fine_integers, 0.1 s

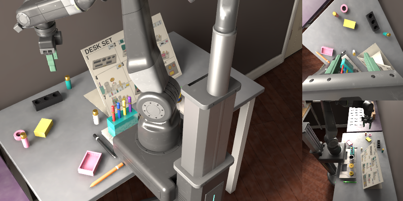R 431 172 1121, 0 -1 -100, 85 -53 0, 61. Base. Camera -650 581 1926, 59 -45 -67, -62 -78 -2
43125,17201,112054,27454,15165,-129,6135,0,0,0

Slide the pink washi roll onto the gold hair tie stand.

45805,23755,109796,27551,15162,-29,6135,0,0,1
